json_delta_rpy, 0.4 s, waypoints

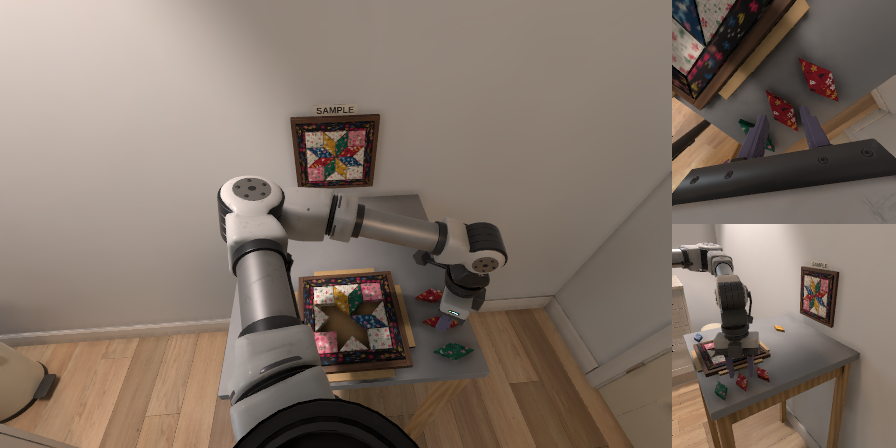R 551 -260 38, 1 1 -100, 87 -49 0, 44. Base. Head -4 46. Camera 250 -6 643, 70 -5 -72, -8 -100 0

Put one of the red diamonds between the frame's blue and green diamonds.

{"arm": {"position": {"x": -1.8, "y": -0.6, "z": -17.2}, "rotation": {"roll": 0.0, "pitch": 0.5, "yaw": -0.5}}, "base": {"forward": 0.1, "left": 0.0, "turn_left": 0.0}}
